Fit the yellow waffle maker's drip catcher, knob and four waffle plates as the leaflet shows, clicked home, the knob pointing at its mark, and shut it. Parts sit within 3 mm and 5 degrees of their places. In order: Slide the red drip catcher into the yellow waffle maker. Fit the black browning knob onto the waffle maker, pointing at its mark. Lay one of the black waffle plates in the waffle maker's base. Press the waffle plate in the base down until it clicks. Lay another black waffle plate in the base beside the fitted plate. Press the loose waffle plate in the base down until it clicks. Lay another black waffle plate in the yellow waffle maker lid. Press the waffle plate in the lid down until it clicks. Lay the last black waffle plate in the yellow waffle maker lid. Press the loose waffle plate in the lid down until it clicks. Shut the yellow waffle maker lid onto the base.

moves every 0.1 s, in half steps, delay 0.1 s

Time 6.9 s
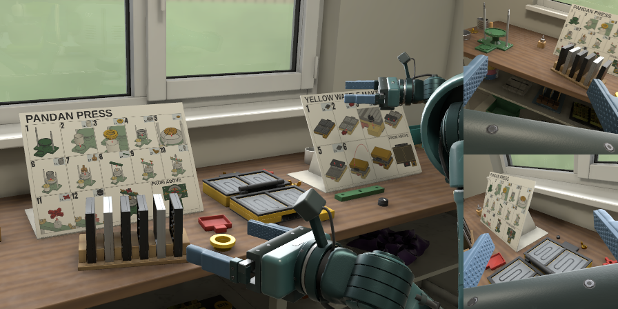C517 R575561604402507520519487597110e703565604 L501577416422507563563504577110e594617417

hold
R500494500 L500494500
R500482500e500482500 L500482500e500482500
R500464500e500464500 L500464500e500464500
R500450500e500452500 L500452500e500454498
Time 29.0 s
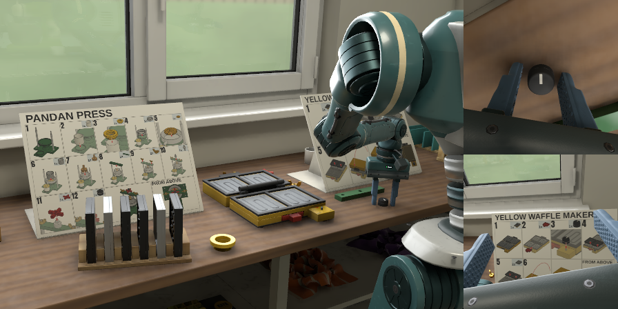C517 R643543629435507576575487565110e743547550 L610640613500600500400500510040e563576556

L500498500500500500480
hold
hold
hold
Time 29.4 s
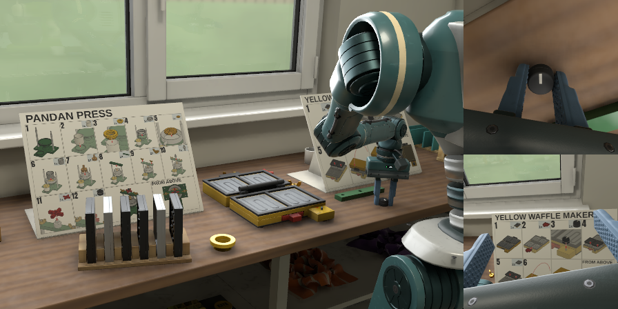C517 R643543629435507576575487565110e743547550 L610640613500600500400500510027e563576556

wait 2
L500476500500500500490
L498452500502502500500
L490442495504514500500e462488507
L481448490504526500500
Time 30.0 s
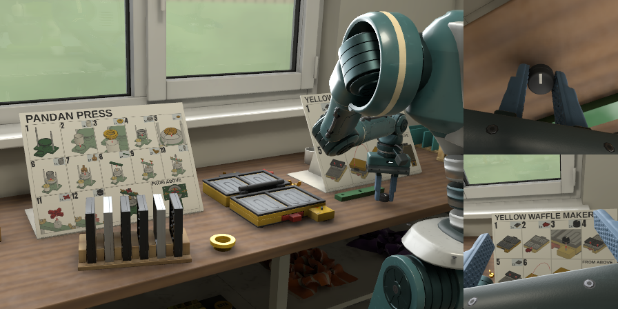C517 R643543629435507576575487565110e743547550 L610635613500600500401500511026e561576556

L475460486504536500500
L473472484504538498500
L473482484506538499500
L473486484506538501500
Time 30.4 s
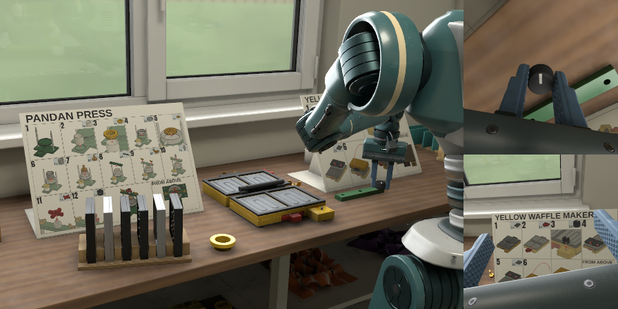C517 R643543629435507576575487565110e743547550 L606626611501600504406500533026e551574556

L473488484504540502500
L473490486504538502500
L475492486504538502500
L475492484504538502500
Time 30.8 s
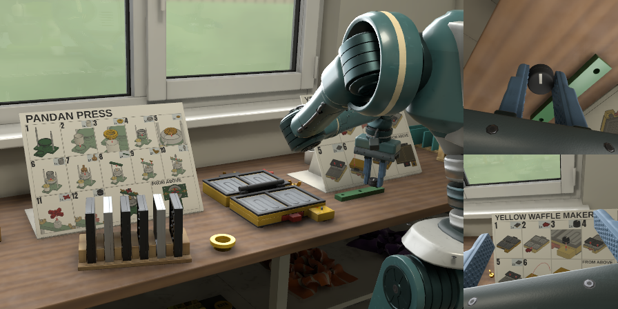C517 R643543629435507576575487565110e743547550 L600623608502600508419497558026e542574554

L475492484502538502500
L475494486502538504500
L477496486502538504500
L477496486502540504500
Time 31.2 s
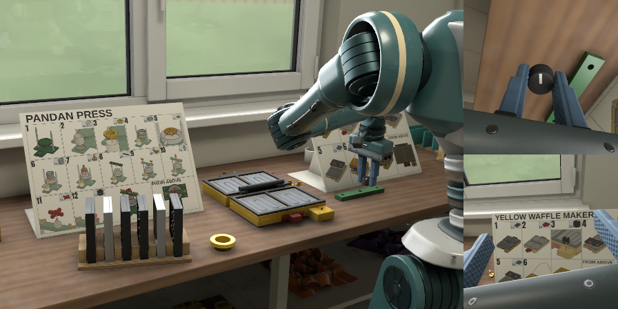C517 R643543629435507576575487565110e743547550 L594622604503600509438494578026e535573552

L475496486502538504500
L475496486502538504500
L477498486500538504500
L477498486500540504500
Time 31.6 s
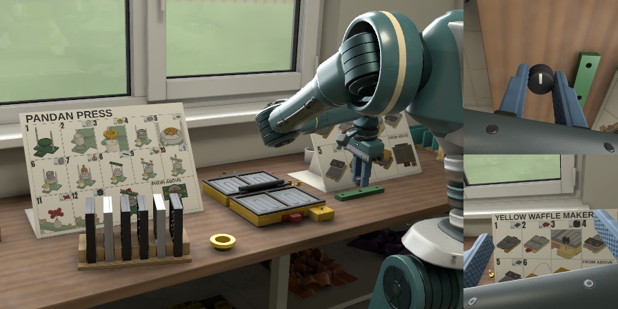C517 R643543629435507576575487565110e743547550 L589621601503599511463491593026e528571550

L477498486500538504500
L477498486500538504500
L477500486500538504500
L477500486498540504500
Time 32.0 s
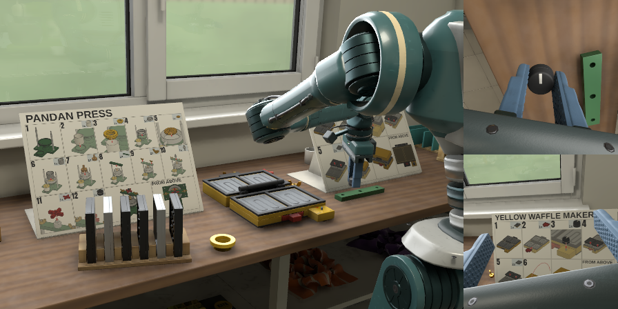C517 R643543629435507576575487565110e743547550 L584620598503599510491490599026e523568548

L479500486498538504500
L477500486498538504500
L479500486498538504500
L479500486498540504500e477480494
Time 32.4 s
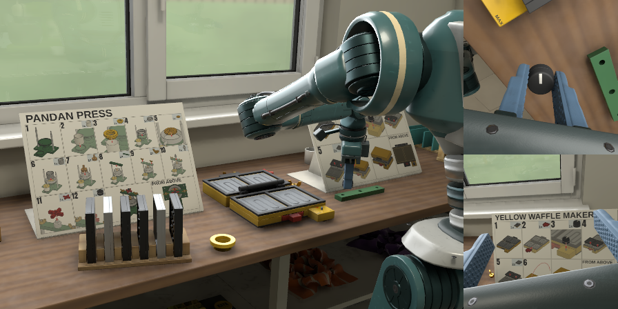C517 R643543629435507576575487565110e743547550 L580620595502600509520491598026e518566546

L479502486498540504500
L479502488498538502500
L479502486498538502500
L479502488498538504500
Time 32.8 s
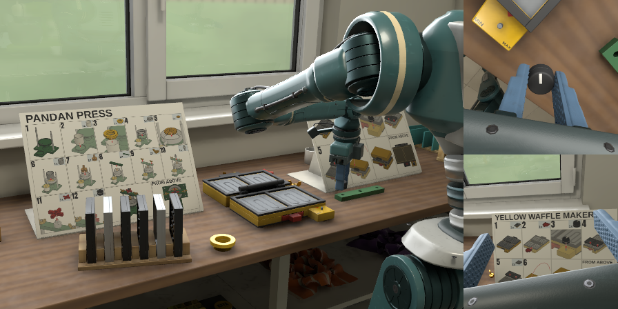C517 R643543629435507576575487565110e743547550 L575621592502600507547493588026e513562545

L479504486496538504500
L479504486496538502500
L479504488498538502500
L479504488498538502500
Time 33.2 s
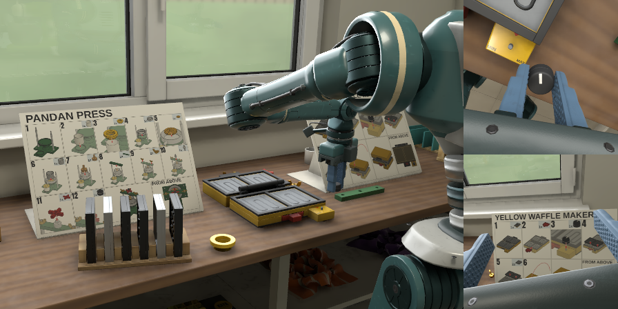C517 R643543629435507576575487565110e743547550 L571621589501600505570496571026e510560543

L481506488496540502500
L481508488496540502500
L481508488498538502500
L481510488498536502500
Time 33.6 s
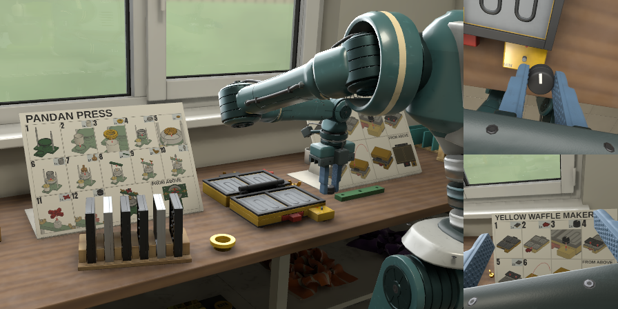C517 R643543629435507576575487565110e743547550 L566623587500600502588498548026e507558541

L483516489498526500500
L487520491498516500500
L492514495
hold
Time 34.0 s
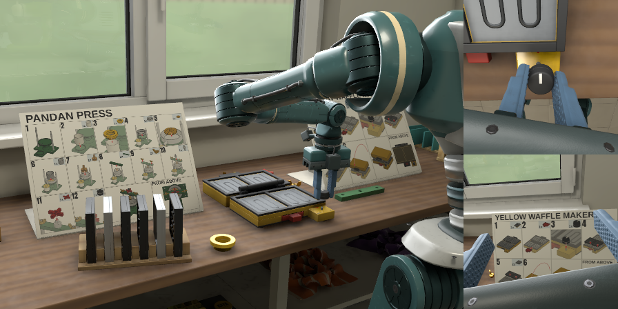C517 R643543629435507576575487565110e743547550 L563626585500600501595500530026e505558538

L500500500
hold
L500502500498500500500
L502512498
L504524498496498498500
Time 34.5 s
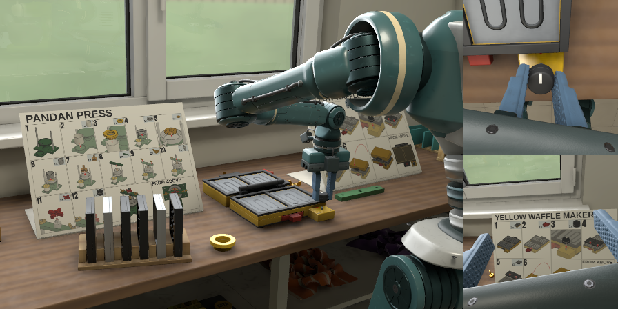C517 R643543629435507576575487565110e743547550 L562627584500600500596500529026e505558538

L502522498
L500514500
hold
hold
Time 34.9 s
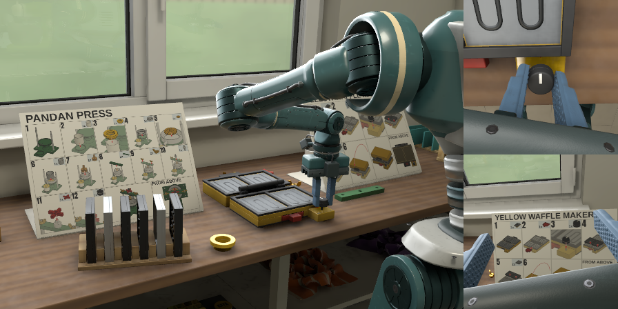C517 R643543629435507576575487565110e743547550 L563630584501600499595500530026e506560538

hold
L500500500
L500502500
L500504500
L500508500
L500512500
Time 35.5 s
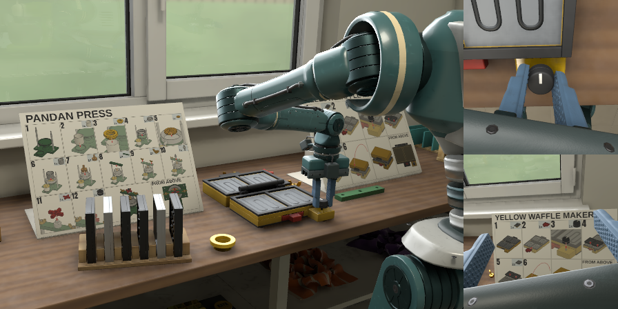C517 R643543629435507576575487565110e743547550 L563631584501600499595500530026e506560538

L500514500
L500516500
L500512500
L500516498
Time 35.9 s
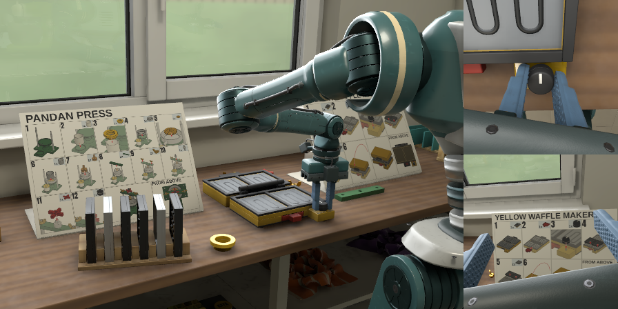C517 R643543629435507576575487565110e743547550 L563633584501600499595500530026e506561538

L500520498
L500524498
L500502502500500500500
L500500500
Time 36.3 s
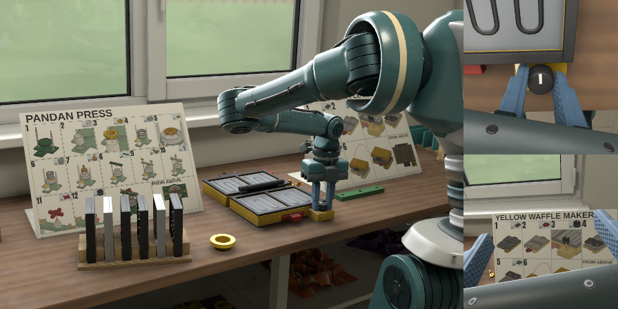C517 R643543629435507576575487565110e743547550 L563633584500600499595500530026e507561538

hold
hold
hold
hold
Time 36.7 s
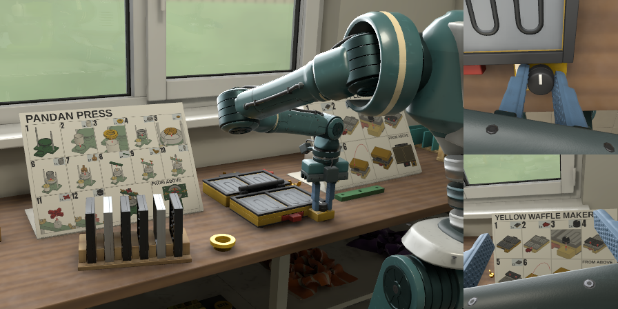C517 R643543629435507576575487565110e743547550 L563633584500600499595500530026e506561538

L500500500498500498510
L502500498498500498508
hold
L500500500
hold
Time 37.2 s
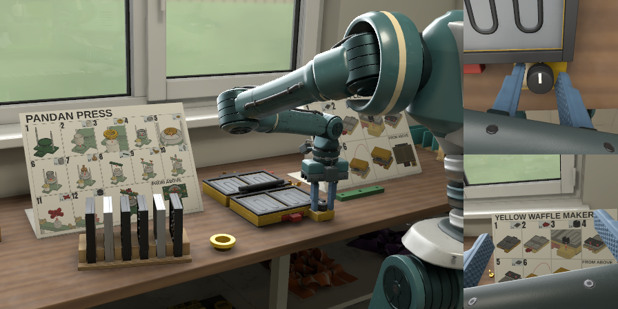C517 R643543629435507576575487565110e743547550 L563633584501600498595499530034e506561538

hold
L500476500
L498450500500500502540
L486422495502494504540
L471410488504486506540
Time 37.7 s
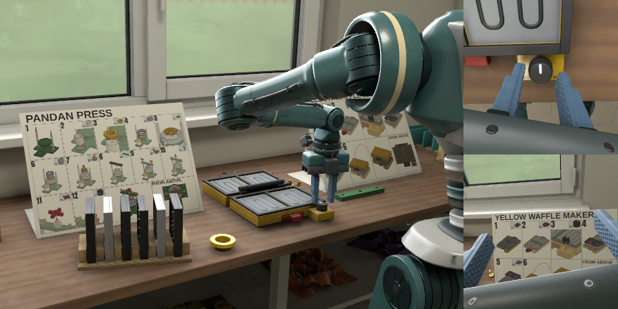C517 R643543629435507576575487565110e743547550 L563627584500600499595500530039e506559538

L450410480509478509540
L433422472509474511540
L419436465511470511540
L410446461511468511540
